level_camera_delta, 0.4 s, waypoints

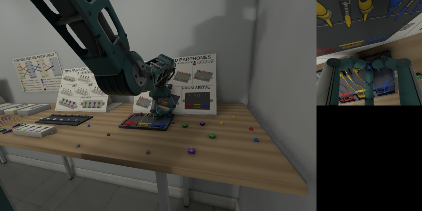R -5 245 625, 1 100 1, 40 1 -92, 19, tips 0 -18 136, 15 9 136, -15 9 136. Base. Camera 255, -3 30 95, 100 10 0

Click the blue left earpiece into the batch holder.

R500502499500500500491t500505500i496498500m504498500 B500500500
